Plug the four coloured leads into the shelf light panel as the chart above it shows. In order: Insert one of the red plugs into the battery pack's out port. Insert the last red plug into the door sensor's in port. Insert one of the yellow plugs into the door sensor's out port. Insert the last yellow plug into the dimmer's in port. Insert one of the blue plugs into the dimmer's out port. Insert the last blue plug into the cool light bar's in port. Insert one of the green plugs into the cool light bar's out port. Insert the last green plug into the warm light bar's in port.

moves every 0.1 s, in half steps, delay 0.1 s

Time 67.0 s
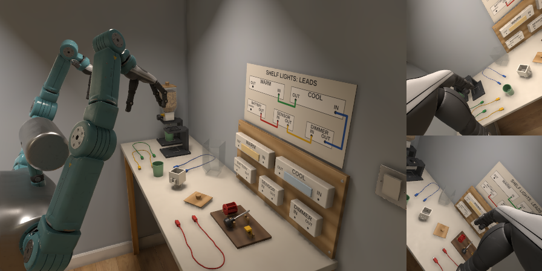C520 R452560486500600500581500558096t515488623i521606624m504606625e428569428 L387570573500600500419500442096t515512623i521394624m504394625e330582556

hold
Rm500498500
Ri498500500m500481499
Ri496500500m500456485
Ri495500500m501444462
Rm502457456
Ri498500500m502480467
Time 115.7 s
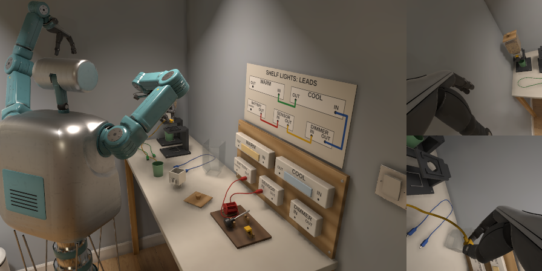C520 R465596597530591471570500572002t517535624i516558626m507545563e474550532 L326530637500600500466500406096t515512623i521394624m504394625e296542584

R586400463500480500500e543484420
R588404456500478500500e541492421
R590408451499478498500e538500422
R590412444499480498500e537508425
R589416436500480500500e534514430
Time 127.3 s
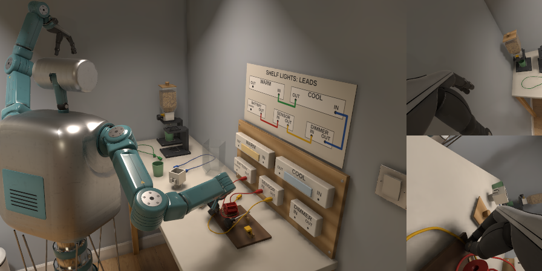C520 R511670504531591529433500575000t515541624i517550625m506544570e461619429 L326530637500600500466500406096t515512623i521394624m504394625e296542584

R493502499500496500500m500500497e503488497
R483500500500488500500m500500497e507478495
R472498505498480501500m500500497e508470493
R464496508498478501500m500500497e511468496
R462496507500476500500t502510497i502490496m500500497e509468494
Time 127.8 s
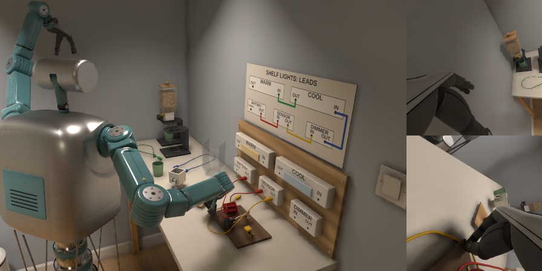C520 R506670504528591531425500566000t514541624i517550625m506544565e463614427 L326530637500600500466500406096t515512623i521394624m504394625e296542584

R466494507500478500500t502508498i502491497m500501498
R476496505500484500500t502510497i502489496
R484498504500490500500t502511496i501488495m500501499
Rt502513496i501487495
Rt502511496i501490496m500500501
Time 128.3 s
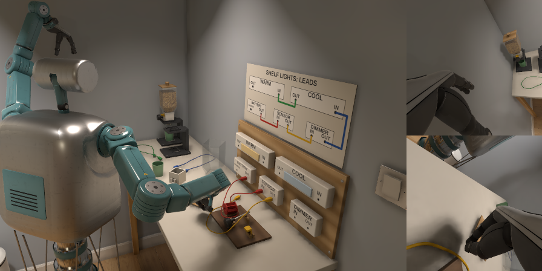C520 R500669506524591535417500556000t514541624i517550625m506545563e464611427 L326530637500600500466500406096t515512623i521394624m504394625e296542584

Rt502514495i502487495m500500501
Rt501503499i500499499
Rt501502500i500502501m500499504
Rt501501499m500499506
Rt501502499m500499507
Rt501505498i501497499
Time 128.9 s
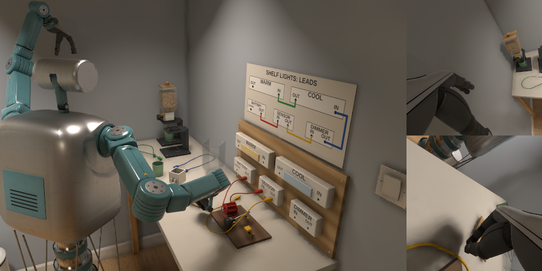C520 R500669506524591535417500557000t514539624i517551626m506544569e464611427 L326530637500600500466500406096t515512623i521394624m504394625e296542584

Rm500500502
R511498506500512500500t501502499i500500499m500500501
R524496516500528500500t501497500i499507501m500500502
R532496520500536500500t501493500i498514501m500500503
R532496520500538500500t501493500i498515502
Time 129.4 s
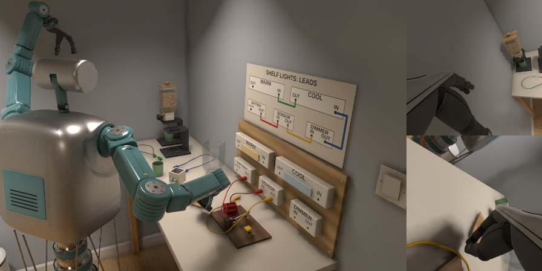C520 R504668508529591530427500569000t515537624i517554626m506543573e464610427 L326530637500600500466500406096t515512623i521394624m504394625e296542584

R532496520500538500500i499508499
R532498520502536499500t500498500
R524504516502522499500
R513514510500508500500i499500500
R505518507500502500500
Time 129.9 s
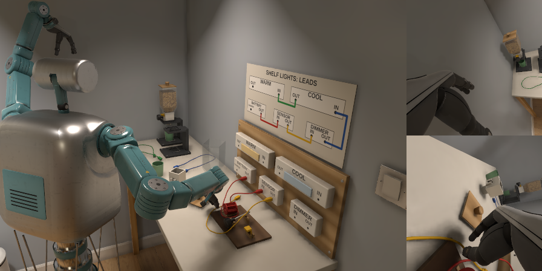C520 R511668512535591523446500584006t515532624i516561625m506544574e467609428 L326530637500600500466500406096t515512623i521394624m504394625e296542584

R500518506
R499516503e499512503
R500514500t501500500
R501512497t501499501
hold
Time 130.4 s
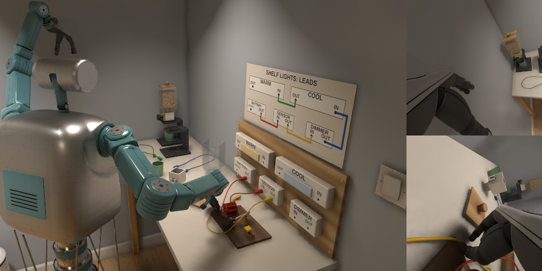C520 R511672513536590523446500584004t514534624i515562626m506544574e467611429 L325530637500600500466500406096t515512623i521394624m504394625e296542584

Rt501499501i500499500
Rt501501501i500497500
Rt501504500i501494500
Rt501505500i501494500
Rt500506500i501492500
Rt500505500i501491499
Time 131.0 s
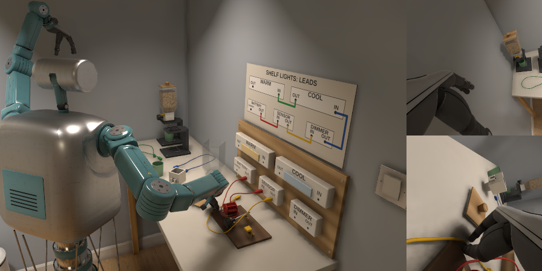C520 R511672513536590523446499584000t515538625i515559627m506544574e467611429 L325530637500600500466500406096t515512623i521394624m504394625e296542584

Rt500505500i502490498
Rt500506500i502489497
hold
Rt500506499
R503504497t500506497i501491497
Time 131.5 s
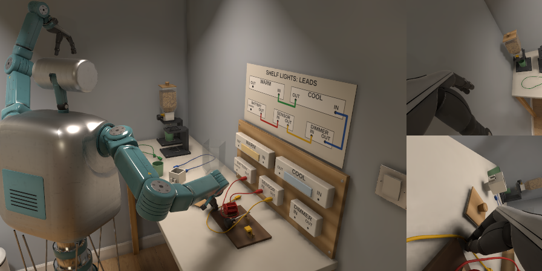C520 R511672513536590523446500584000t515542626i516555626m506544574e467611429 L325530637500600500466500406096t515512623i521394624m504394625e296542584

Rt501512496i503484495m500500497
Rt501516494i503481493
R501504497m500500497
Rm500500497
Rm500500497
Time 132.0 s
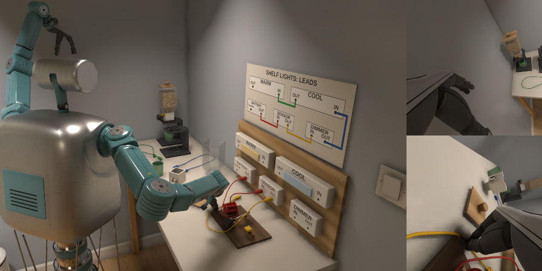C520 R511672512536590523446500584000t514544625i516552626m506544571e467611429 L326530637500600500466500406096t515512623i521394624m504394625e296542584

R499504498m500500497
Rm500500497
Rm500500497
Rm500500497
Rm500500497
R497504497
R491504495498498501500m500501498
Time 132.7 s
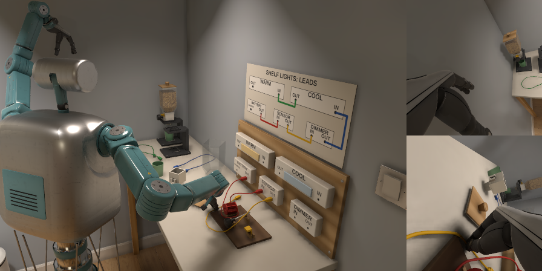C520 R511672512536590523446500584000t513544625i516552626m506544564e467611429 L326530637500600500466500406096t515512623i521394624m504394625e296542584

R479504491498496501500
R467504487500494500500
R459504484500492500500e480480482
R456504481499492503500e483468483
R454504482499492503500e484458483
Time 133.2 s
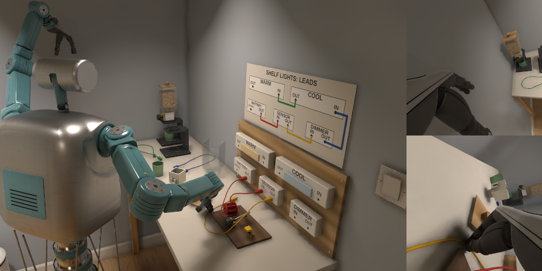C520 R502672509534590525442500581000t513543625i517551626m506545563e462608426 L326530637500600500466500406096t515512623i521394624m504394625e296542584

R455504484498492501500e486462486
R455504484498490501500e487464488
R455504484500490500500e487462490
R454504482501490502500e485462489
R455504484499490503500e488466492
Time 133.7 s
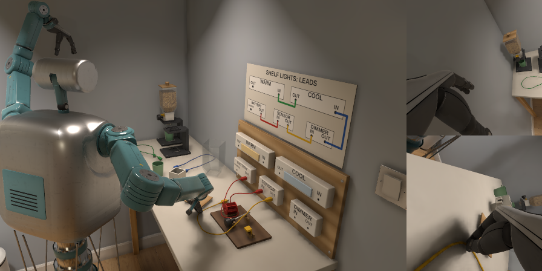C520 R492672506533590528436500577000t513543625i517551626m506545563e459598422 L326530637500600500466500406096t515512623i521394624m504394625e296542584

R460504486498492501500e492468497
R468504489498494501500e495474498
R480504493e500482500
R490504496501496502500e503492501
Re503498501
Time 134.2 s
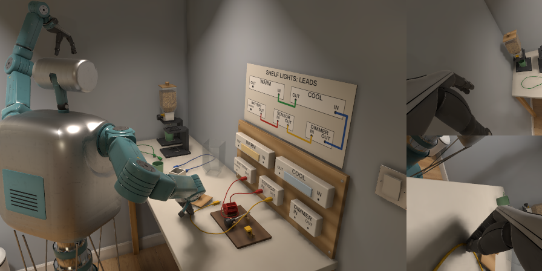C520 R486672503532590529433500574000t512543625i517551625m506545563e457592422 L326530637500600500466500406096t515512623i521394624m504394625e296542584

hold
R497504499498500501500
hold
hold
R500504494498502501500
R502504488498506501500e495490498
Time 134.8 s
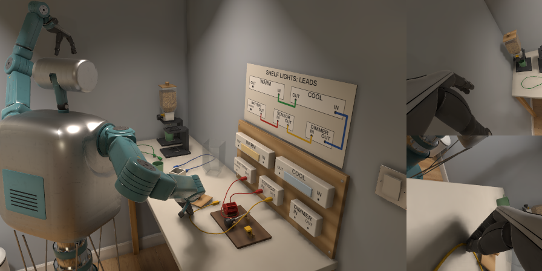C520 R486672503532590529433500574000t512543625i517551625m506545563e457592422 L326530637500600500466500406096t515512623i521394624m504394625e296542584

R503504486500508500500e496486500
R505504485500506500500e498484501
R504502490500504500500t504508497i502491497m500500502e501484502
R502500495t503495499i500505499m500499507e503488503
Rt503486499i499514500m500499507e506492504
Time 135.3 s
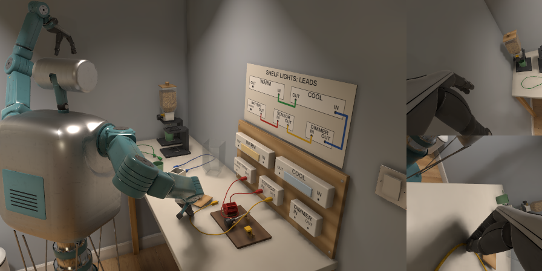C520 R486672501533590527436500577000t513542625i517551626m506544565e456588422 L326530637500600500466500406096t515512623i521394624m504394625e296542584

R501500497t502484499i498516499m500500506
R502492499t501488500i498514500
R500482500t500492500i498509500m500500502e501480504
R503468503t500498500i499502500m500500502e499474503
R510460509500502500500i500499500m500500502
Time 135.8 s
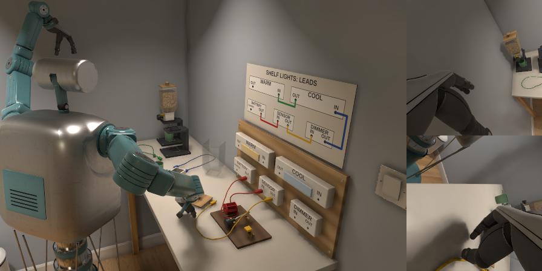C520 R486670501533590527436500577015t515527624i515568625m506544571e456584422 L326530637500600500466500406096t515512623i521394624m504394625e296542584

R532464526500508500500m500500502
R554476543500512500500
R567484553500514500500
R567486555500514500500m500500501
R565486554500516500500
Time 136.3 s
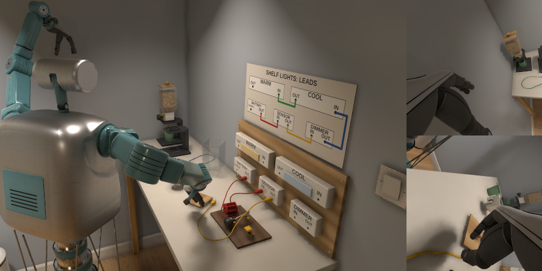C520 R498663510535591524443500582014t515527624i515567625m506544574e468582428 L326530637500600500466500406096t515512623i521394624m504394625e296542584

R561488551500514500500
R548492539502510499500
R532494526502508499500
R515496511
hold
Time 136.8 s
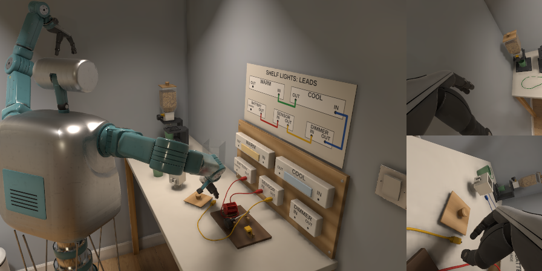C520 R511660520537591521452500587014t515527624i515567625m506544574e477581435 L326530637500600500466500406096t515512623i521394624m504394625e296542584

hold
hold
R500500500500492500500
R498502501500480500500
R498504501500464500500
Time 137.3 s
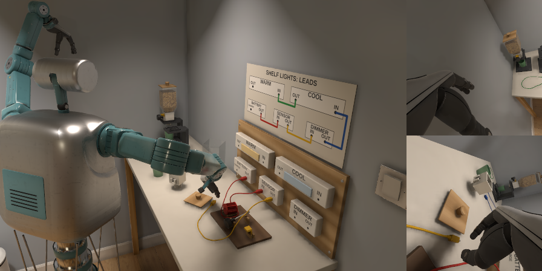C520 R510660520535591523446500584014t515527624i515567625m506544574e477583435 L326530637500600500466500406096t515512623i521394624m504394625e296542584

R496504501500450500500
R496502501500444500500
R497502503500446500500
R497502503500456500500
R498502501500470500500
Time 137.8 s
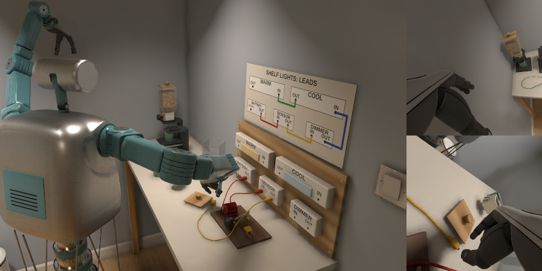C520 R509661521522591536415499553014t515527624i515567625m506544574e483591440 L326530637500600500466500406096t515512623i521394624m504394625e296542584

hold
R500500500499496498500
hold
hold
hold
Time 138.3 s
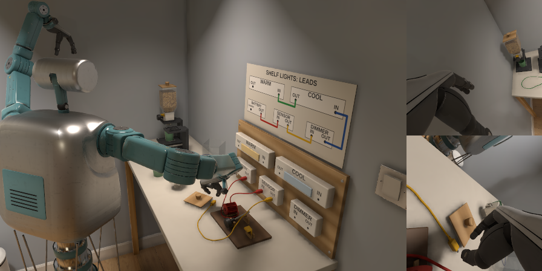C520 R509661521520590538412500547014t515527624i515567625m506544574e484592441 L326530637500600500466500406096t515512623i521394624m504394625e296542584

R500516500497500503500t500503500i500497500
R501530502493498505500
R501540502493498503500t500500501i500500501
R501542502494498502500t501506499i501494499m500500499
R500536500496498501500t500499500i500501500m499500500
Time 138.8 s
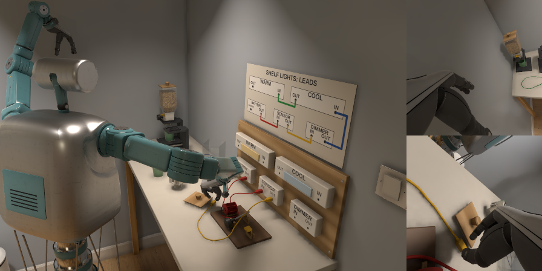C520 R509668521517592534411500546011t515529624i516565625m506544574e487593445 L326530637500600500466500406096t515512623i521394624m504394625e296542584

R504526499t501507498i501493498m500500499
R504516499t499499501i499501501m500500501
R504510499t500504499i500496499m500500499
Rt500509497i501491497m500500497
Rt501512497i502488497
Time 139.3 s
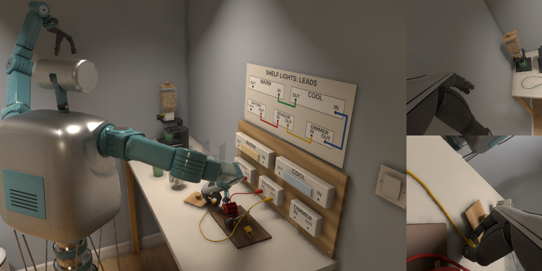C520 R510672521517593533411500545003t515534623i516559624m506544572e489593446 L326530637500600500466500406096t515512623i521394624m504394625e296542584

Rt501505499i501495499m500500497
Rt501508498i501492498m500500497
Rt501514496i502487495m500500497
Rt501514495m500500497
Rt501515495i502485495m500500497
Rm500500497
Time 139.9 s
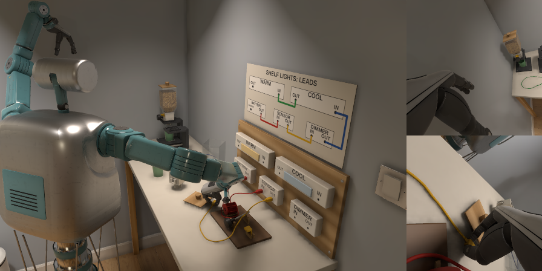C520 R510672521517593533411500545002t515535623i516559624m506544568e489593446 L326530637500600500466500406096t515512623i521394624m504394625e296542584

Rt501509497i502490497m500500497
Rt501511497i502489496m500500497
Rt501513496i502487495
Rt502515495i503485494m500501498
hold
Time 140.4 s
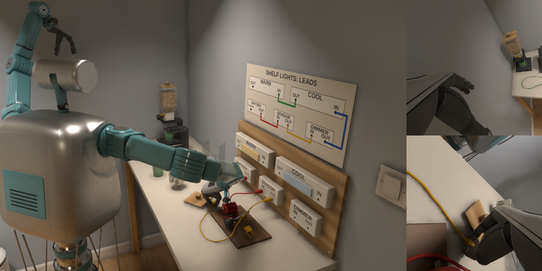C520 R509672521517593533411500545002t515535624i516558625m506544564e489593446 L326530637500600500466500406096t515512623i521394624m504394625e296542584

Rt502517494
hold
hold
R499494498500502500500
R499480496500504500500
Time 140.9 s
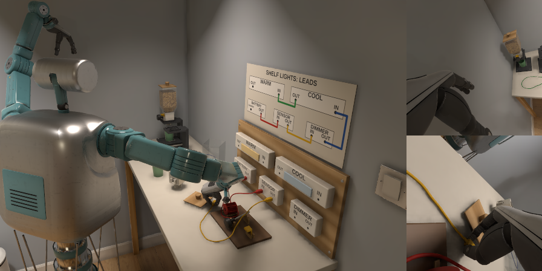C520 R510672521517593533411500546002t515535623i517558625m506545563e488593446 L326530637500600500466500406096t515512623i521394624m504394625e296542584

R499452492500512500500t502514496i501487496
R501428480500522500500t501508498i499493498
R501408461500530500500t501506498i499494498
R504400440500534500500
R510406418500536500500t501507498i501492497
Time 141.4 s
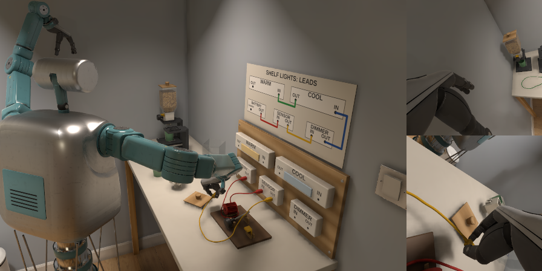C520 R510656515523593530420500561003t515535624i516559625m506545563e477587434 L326530637500600500466500406096t515512623i521394624m504394625e296542584

R517422403501538502500t502509498i502491497
R528446392501538502500t502511497i502489496
R538464386501538502500t502513496i502488496
R543480381500538500500t501515495i502486495
R546488380498538501500t501513496i502488496
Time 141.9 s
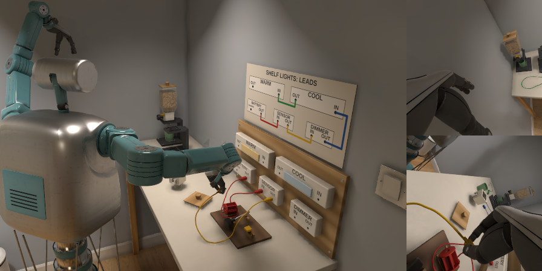C520 R518639484532593520448499586002t516535624i516559625m506545563e457583423 L326530637500600500466500406096t515512623i521394624m504394625e296542584

R548496384498536501500t501507498i501493498
R547500391498534501500t501509497i501491497
R537504414500526500500t501510497i501489496
R524502443500516500500t501512496i502487495e500500500
R513502473t501514495i502485494
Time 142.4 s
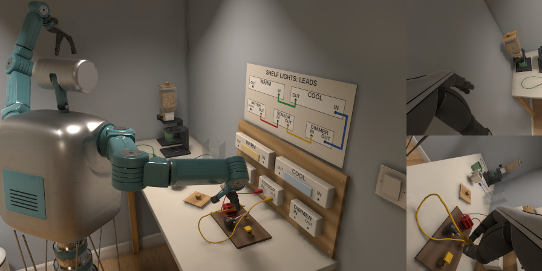C520 R528639460535593511472499596002t516535624i516559625m506545563e453585421 L326530637500600500466500406096t515512623i521394624m504394625e296542584

R505500491497502499500t500509497i501491497
Rt500506498i501494498
R500500500
hold
B500496503
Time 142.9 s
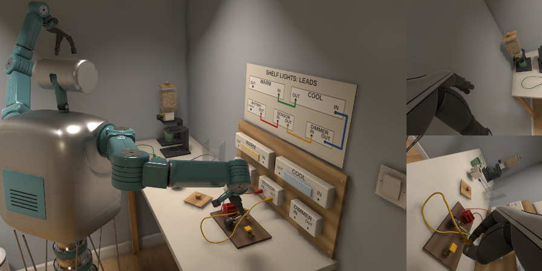C520 R529639458535593510472500596003t516534624i516559625m506545563e453584421 L326530637500600500466500406096t515512623i521394624m504394625e296542584

B500484510
B501469519
B502455527
B502448532
B502448533
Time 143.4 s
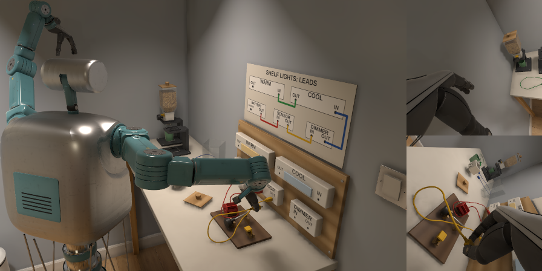C520 R552639467534593513464500593003t516535624i516559625m506545563e476584423 L333529627500600500475500403096t515512623i521394624m504394625e306542574

B502454529
B502466521
B501483511
hold
hold
